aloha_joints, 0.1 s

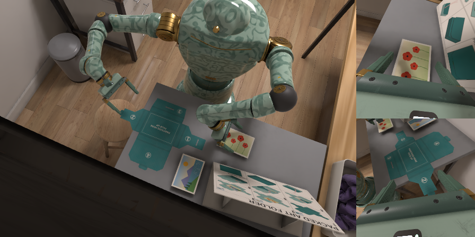R joints 6 80 25 114 -82 84 -74, 485 -337 104, 28 70 -65, 93 -37 0, 110. L joints 135 5 -125 103 -128 130 119, 511 169 53, 13 76 -64, 99 -16 0, 110. Torso joints 144. Base. Camera 850 -17 1075, -33 -8 -94, -26 97 1
[2.361, 0.094, -2.190, 1.801, -2.234, 2.273, 2.072, 1.00, 0.103, 1.395, 0.429, 1.984, -1.433, 1.467, -1.295, 1.00, 0.144, 0.000, 0.000, 0.000]

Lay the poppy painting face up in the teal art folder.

[2.322, 0.104, -2.205, 1.803, -2.257, 2.250, 2.101, 1.00, 0.102, 1.395, 0.428, 1.984, -1.433, 1.467, -1.296, 1.00, 0.144, 0.000, 0.000, 0.000]
